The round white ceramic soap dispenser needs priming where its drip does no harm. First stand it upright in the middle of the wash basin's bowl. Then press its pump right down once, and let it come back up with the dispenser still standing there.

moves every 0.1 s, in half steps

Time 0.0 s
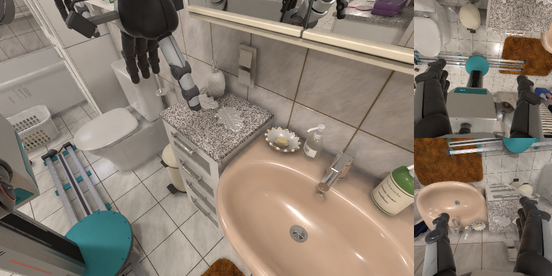C545 R479543327500600500432500574126t500425645i523574647m500574647r477574647e419512276 L411538403500600500568500427126t500576645i523426647m500426647r477426647e340520419

hold
R501504502500498500500
R510514505497490497500
R522534513492476494500
R535556522488460489500e525514510
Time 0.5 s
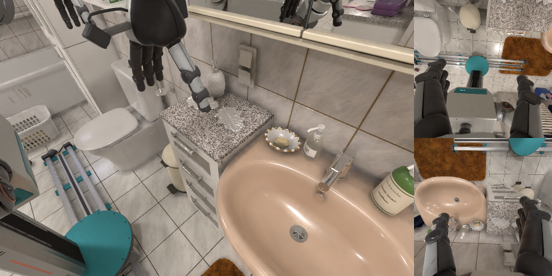C545 R482548329503600496423505564126t500425645i523574647m500574647r477574647e420513277 L411537403500600500568500427126t500576645i523426647m500426647r477426647e340520419

R546574532484444485500e535522510
R554590538479428481500e539528511
R559600547476412478500e543532513
R560606559472398477500e547538515
R556608571468388475500e549542513
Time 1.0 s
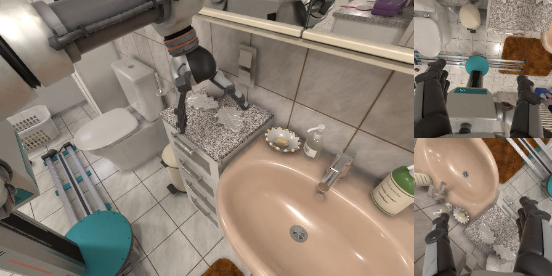C545 R498574342529595486405528486126t500425645i523574647m500574647r477574647e432521281 L411537403500600500568500427126t500576645i523426647m500426647r477426647e340520419

R550604581468380472500e548546509
R539594591467376471500e545550506
R526582597466376466500e544552504
R511570601467380465500e540552500
R496556602470388462500e536548498
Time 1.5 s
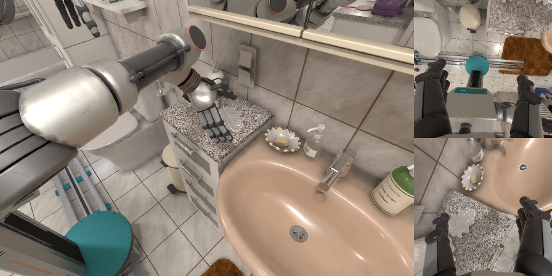C545 R507597368560580510485524404126t500425645i523574647m500574647r477574647e444534285 L411538403500600500568500427126t500576645i523426647m500426647r477426647e340520419

R483542594474398461500e530546495
R476530582480412465500e523540493
R475520566485430468500e518534493
R478512548491448474500e513528494
R482506531493466482500e509518495
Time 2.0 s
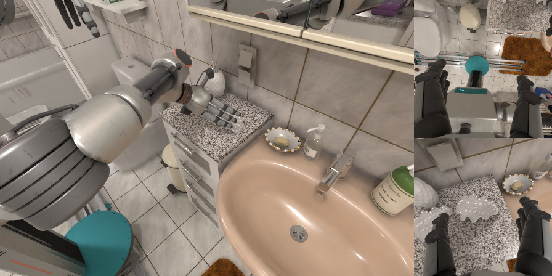C545 R501603386564566539550503413126t500425645i523574647m500574647r477574647e450544284 L411538403500600500568500427126t500576645i523426647m500426647r477426647e340520419

R490502516498484491500
hold
hold
hold
R500500500500498500500 B500504505
B500514520
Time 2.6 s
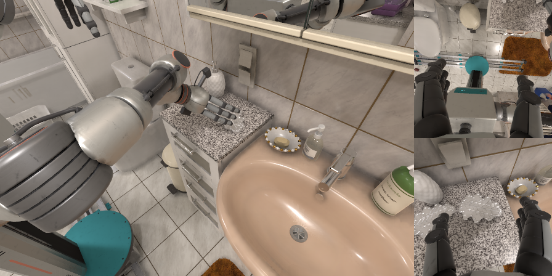C545 R500604390563564544557500418126t500425645i523574647m500574647r477574647e450545285 L411538404500600500568500427126t500576645i523426647m500426647r477426647e339520419

B500525537
B501533547
B502532545
B502523532
B501509514
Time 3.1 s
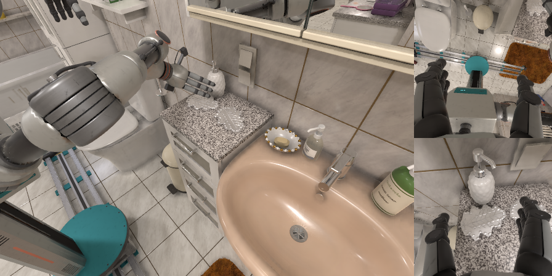C545 R478603429556564552568499427126t500425645i523574647m500574647r477574647e446545317 L388538431501600499578499438126t500576645i523426647m500426647r477426647e317520433

hold
hold
hold
hold
hold
